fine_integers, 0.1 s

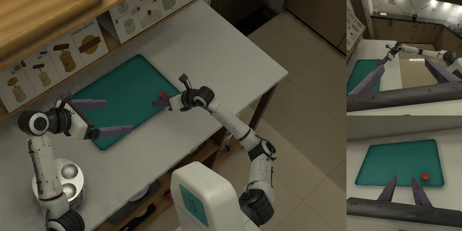R 628 -386 874, 65 17 -74, -5 -96 -26, 46. L 496 -48 1280, -20 -84 -50, -96 7 27, 128. Base. Camera -70 395 2466, 33 -41 -85, -68 -73 10
62811,-38556,87414,-27255,2002,-10067,4569,49646,-4768,127972,15830,-14696,6054,12800,0,0,0

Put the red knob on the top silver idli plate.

64139,-42914,85677,-28698,1543,-10764,4569,49664,-4773,127956,15828,-14695,6047,12800,22,13,2
